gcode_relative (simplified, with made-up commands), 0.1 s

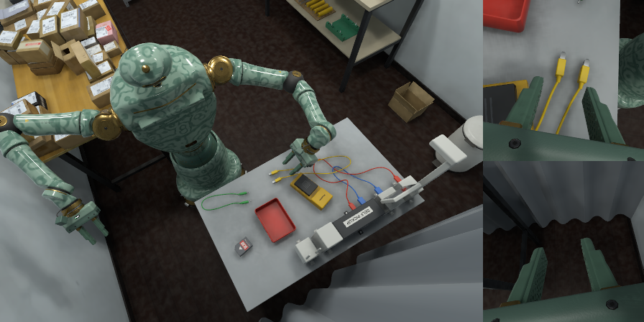R 445 -443 179, 74 9 -67, 13 -99 0, 40. L 524 316 79, -2 -64 -77, -100 4 0, 46. Base. Camera 886 27 1104, -43 12 -90, 47 88 -11

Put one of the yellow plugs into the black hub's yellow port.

T2 G91 G1 X0.7 Y0.7 Z-0.7
